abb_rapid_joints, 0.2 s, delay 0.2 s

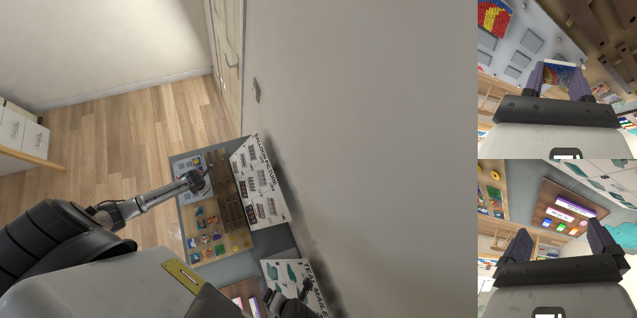R joints -48 -5 0 142 0 -106 1, 75 -210 1077, -20 7 -98, -7 -100 -6, 94. L joints -16 28 -22 97 20 -71 15, 256 293 895, 0 0 -100, -14 -99 0, 44. Torso joints 671. Base. Camera 207 31 1794, 30 20 -93, 56 -83 0
T_ROB_R: MoveAbsJ [-48.0,-4.6,-0.1,141.8,0.4,-105.7,0.6], vmax, fine, tool0;
T_ROB_R: g_MoveTo 94.0;
T_ROB_L: MoveAbsJ [-15.7,28.4,-21.7,96.9,19.9,-71.4,15.5], vmax, fine, tool0;
T_ROB_L: g_MoveTo 44.4;
Set_torso [671.2];
Set_base [0.0,0.0,0.0];

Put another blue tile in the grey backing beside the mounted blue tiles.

T_ROB_R: MoveAbsJ [-48.1,-4.5,-0.1,141.8,0.4,-105.7,0.6], vmax, fine, tool0;
T_ROB_L: MoveAbsJ [-7.6,36.5,-30.7,88.4,29.1,-64.0,-12.7], vmax, fine, tool0;
T_ROB_L: g_MoveTo 34.8;
Set_base [-0.1,-0.1,0.0];
